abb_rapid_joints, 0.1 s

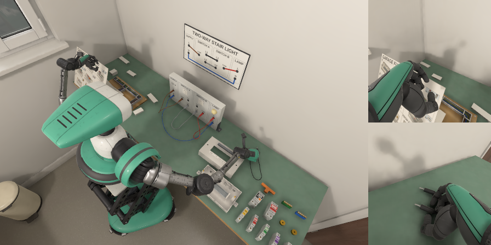R joints 51 51 -50 58 41 -40 76, 654 -492 -2, 36 26 -89, 58 -81 0, 14, tips 18 27 106, 17 67 108, 7 44 74, -10 41 66, -22 39 60. L joints -25 44 87 132 71 -91 52, 292 525 345, 57 -25 -78, -56 -81 -16, 13, tips 17 -27 106, 17 -67 107, 7 -43 74, -10 -40 66, -22 -39 60. Torso joints 290. Base. Camera -100 -571 1146, 45 39 -80, 68 -73 2
T_ROB_R: MoveAbsJ [51.0,51.3,-50.1,57.8,41.1,-40.1,76.3], vmax, fine, tool0;
T_ROB_R: g_MoveTo 13.7;
T_ROB_R: Set_thumb [17.5,26.7,106.1];
T_ROB_R: Set_index [17.3,67.1,107.7];
T_ROB_R: Set_middle [6.6,43.7,73.7];
T_ROB_R: Set_ring [-9.7,40.5,65.6];
T_ROB_R: Set_little [-21.6,38.9,59.5];
T_ROB_L: MoveAbsJ [-24.9,44.0,87.0,132.2,70.8,-90.7,52.3], vmax, fine, tool0;
T_ROB_L: g_MoveTo 13.2;
T_ROB_L: Set_thumb [16.9,-27.1,106.3];
T_ROB_L: Set_index [17.2,-67.5,107.4];
T_ROB_L: Set_middle [6.7,-43.2,73.9];
T_ROB_L: Set_ring [-10.1,-40.3,66.3];
T_ROB_L: Set_little [-21.5,-38.6,59.8];
Set_torso [290.4];
Set_base [0.0,0.0,0.0];

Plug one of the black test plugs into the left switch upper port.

T_ROB_R: MoveAbsJ [51.0,51.1,-50.1,57.4,41.1,-39.8,76.3], vmax, fine, tool0;
T_ROB_R: g_MoveTo 14.1;
T_ROB_R: Set_index [17.5,67.2,107.9];
T_ROB_R: Set_middle [6.6,43.9,73.5];
T_ROB_R: Set_ring [-9.8,40.2,66.1];
T_ROB_R: Set_little [-21.2,39.0,59.1];
T_ROB_L: g_MoveTo 13.3;
T_ROB_L: Set_thumb [16.9,-26.9,105.8];
T_ROB_L: Set_index [17.4,-67.9,107.1];
T_ROB_L: Set_middle [6.7,-43.2,74.0];
T_ROB_L: Set_ring [-10.2,-40.3,65.6];
T_ROB_L: Set_little [-21.3,-38.6,59.8];
Set_base [0.1,-0.2,0.0];
